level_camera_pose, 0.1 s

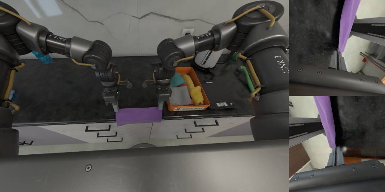R 88 475 246, 2 93 -36, -5 36 93, 2. L -152 475 234, 2 93 -36, 5 -36 -93, 2. Base. Head -3 56. Camera 522, 0 83 56, 100 0 0
R522619311502593464495536593002 L462619309502593464505464407002 B500500500 E500500

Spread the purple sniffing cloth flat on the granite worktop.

R522619318502594466495534594001 L462619315502594466505466406002
